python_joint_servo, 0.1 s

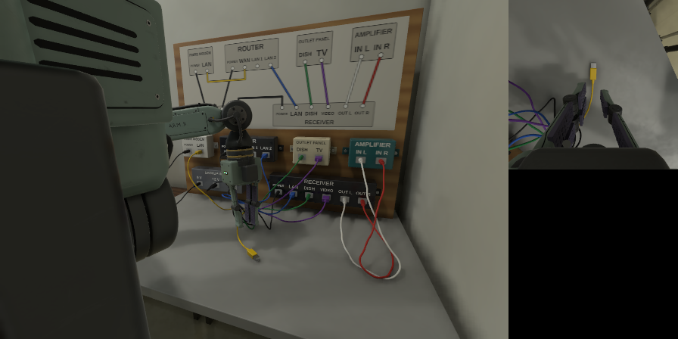R joints -68 94 76 132 -108 -95 58, 556 -12 872, -6 -8 -100, -82 57 1, 24. Torso joints 609. Base. Camera 80 -220 1130, 90 35 -25, 35 -94 -2
arm.servo_j([-1.180, 1.646, 1.325, 2.307, -1.879, -1.653, 1.017])
arm.gripper.move(0.024)
torso.move(0.609)
base.move(0.000, 0.000, 0.000)

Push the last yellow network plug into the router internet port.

arm.servo_j([-1.167, 1.615, 1.380, 2.330, -1.819, -1.634, 1.025])
